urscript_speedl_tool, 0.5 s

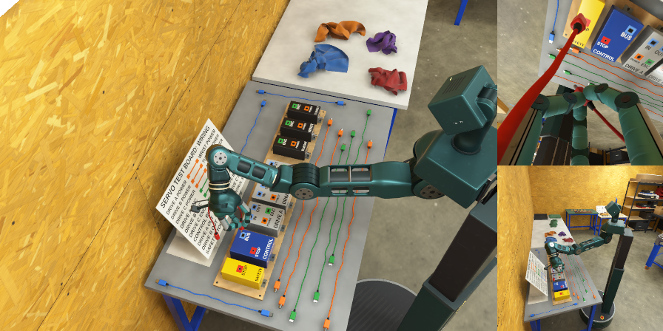R -89 1222 743, 33 94 -11, 42 -4 90, 2, tips 0 -1 146, 12 7 152, -12 7 152. Base. Camera 1556, -4 78 62, 100 5 0

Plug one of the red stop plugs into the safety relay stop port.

speedl(in_tool([-0.048, 0.106, -0.156, 0.54, -0.50, 0.33]), a=5)
rq_move(246)
set_thumb([0.000, 0.000, 0.000])
set_index([0.000, 0.000, 0.000])
set_middle([0.000, 0.000, 0.000])
set_base([0.000, 0.000, 0.000])
